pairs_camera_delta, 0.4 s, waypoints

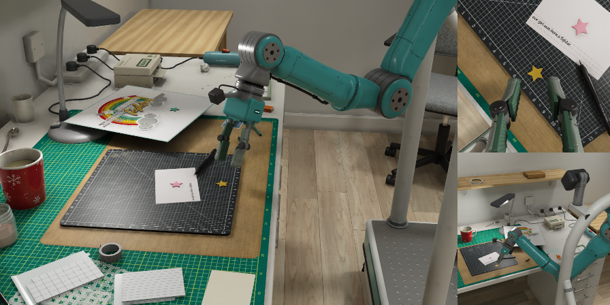R 1 10 1179, -28 95 13, -74 -30 60, 33. Camera 1344, 0 -90 -45

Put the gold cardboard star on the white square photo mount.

position x=-18 y=+40 z=+0
